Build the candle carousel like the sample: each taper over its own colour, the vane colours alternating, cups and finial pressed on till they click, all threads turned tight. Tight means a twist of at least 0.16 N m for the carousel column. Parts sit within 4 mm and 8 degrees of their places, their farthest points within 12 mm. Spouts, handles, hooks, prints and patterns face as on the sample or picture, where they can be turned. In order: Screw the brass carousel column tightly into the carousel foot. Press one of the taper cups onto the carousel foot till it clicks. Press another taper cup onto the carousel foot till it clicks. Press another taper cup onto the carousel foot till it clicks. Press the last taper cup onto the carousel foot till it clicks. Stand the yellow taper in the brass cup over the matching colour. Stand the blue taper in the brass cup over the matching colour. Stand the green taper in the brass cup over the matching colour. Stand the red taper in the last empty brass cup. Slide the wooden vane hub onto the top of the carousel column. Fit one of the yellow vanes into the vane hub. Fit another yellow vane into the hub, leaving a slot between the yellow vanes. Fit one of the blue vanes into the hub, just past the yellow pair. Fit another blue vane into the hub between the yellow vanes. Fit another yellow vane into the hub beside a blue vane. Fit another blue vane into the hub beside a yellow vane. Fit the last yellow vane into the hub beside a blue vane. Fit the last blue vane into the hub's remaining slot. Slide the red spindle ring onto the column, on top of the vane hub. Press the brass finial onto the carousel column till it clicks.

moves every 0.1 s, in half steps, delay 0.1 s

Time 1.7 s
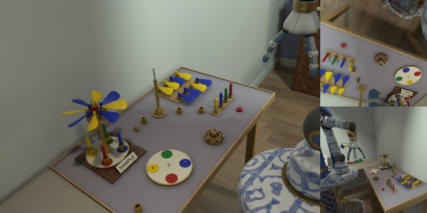C536 R589610449500600501428500430142t500418647i571541647m429541647e594531369

hold
R500494500
R500480500e500482500
R500464500e500464500
R500454500e500456500
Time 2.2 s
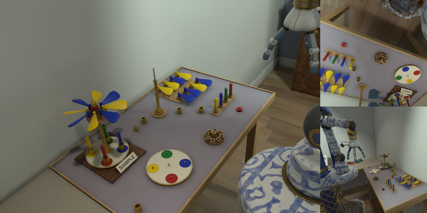C536 R589607449500600501428500430142t500418647i571541647m429541647e595529369

R500452500e501458498
R500456500e500458500
R500468500e499458502
R500484500e498472503
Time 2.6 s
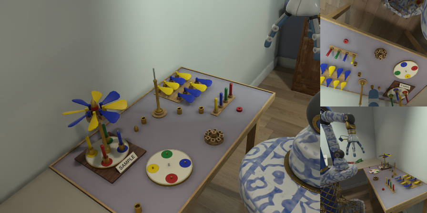C536 R589597449500600501428500430142t500418647i571541647m429541647e595520369

hold
hold
R500498500
hold
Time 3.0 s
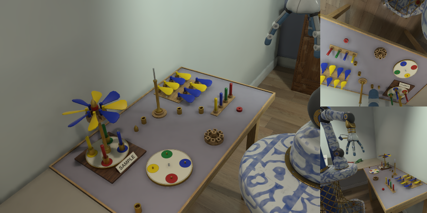C536 R589596449500600501428500430142t500418647i571541647m429541647e594516369

hold
B502494500
B507482500
B514468500
B518457500
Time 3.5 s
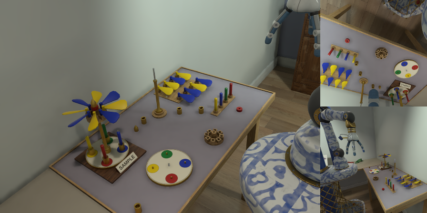C536 R590596451500600501428501430142t500418647i571541647m429541647e596516372

B521450500
B521449500
B520453499
B516462499
